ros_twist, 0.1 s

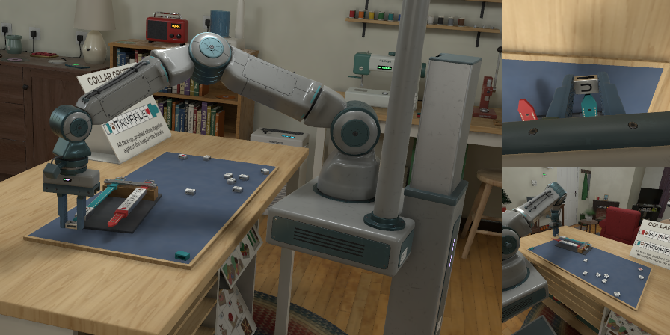R 525 433 56, 1 -1 -100, 94 34 1, 27. Camera -403 1466 601, 42 -86 -28, -89 -45 6

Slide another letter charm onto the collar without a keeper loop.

twist: {linear: {x: 0.008, y: -0.021, z: -0.002}, angular: {x: 0.00, y: 0.00, z: 0.00}}
gripper: {position: 0.017}
